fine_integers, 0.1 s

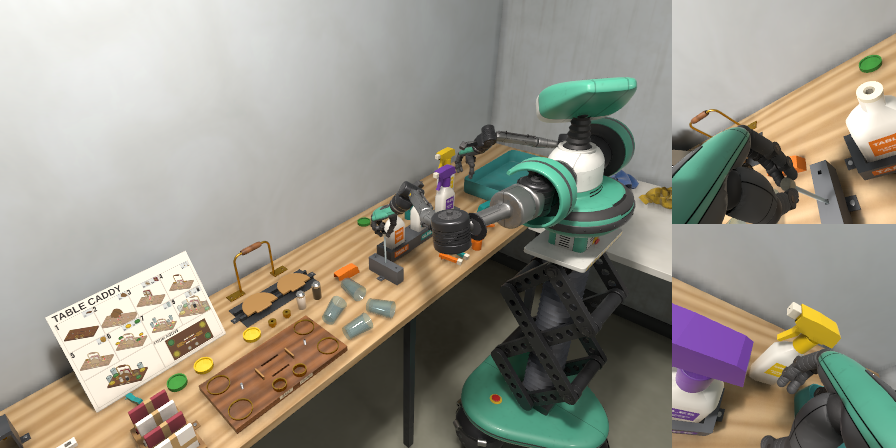R 516 -201 202, 0 0 -100, 94 -33 0, 55, tips 14 11 124, 23 82 126, 6 82 125, -10 40 66, -21 39 60. L 473 342 187, 1 0 -100, -97 -25 -1, 7, tips 15 -35 124, 24 -57 125, 6 -58 125, -10 -41 65, -22 -39 59. Base. Camera -483 1370 1100, 65 -55 -52, -68 -73 -7
51630,-20060,20250,25650,18136,47,5546,1446,1108,12431,2347,8155,12563,645,8154,12516,-1025,4005,6611,-2121,3940,5962,47277,34194,18703,-24837,19175,-193,733,1503,-3533,12405,2404,-5683,12502,584,-5849,12498,-995,-4050,6484,-2151,-3904,5879,0,0,0

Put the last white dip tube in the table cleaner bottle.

51633,-20056,20247,25650,18137,48,5590,1454,1118,12433,2345,8175,12564,642,8160,12512,-1038,4022,6622,-2087,3933,5964,47294,34199,19318,-24837,19175,-193,0,1601,-4520,12109,2307,-5183,12312,583,-5355,12307,-995,-4048,6196,-2039,-3904,5630,6,17,3
